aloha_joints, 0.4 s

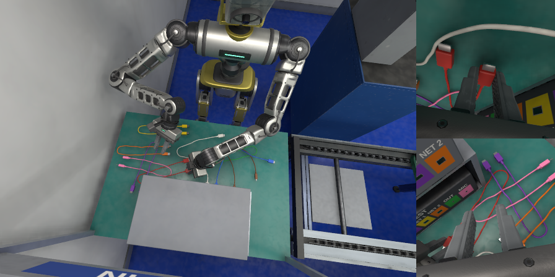R joints 49 51 -56 129 29 -104 83, 451 -246 194, 58 -28 -77, -43 -90 0, 27. L joints 51 -3 -64 62 50 -67 168, 490 -122 31, 14 -40 -91, 91 40 -4, 19. Torso joints 455. Base. Camera 666 -42 971, -35 -1 -94, -14 99 4
[0.884, -0.048, -1.124, 1.085, 0.881, -1.175, 2.933, 0.17, 0.859, 0.882, -0.985, 2.256, 0.507, -1.818, 1.448, 0.24, 0.455, 0.000, 0.000, 0.000]

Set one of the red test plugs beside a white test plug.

[0.887, 0.128, -1.095, 1.486, 1.025, -1.401, 2.798, 0.00, 0.859, 0.882, -0.985, 2.257, 0.507, -1.818, 1.448, 0.24, 0.455, 0.000, 0.000, 0.000]
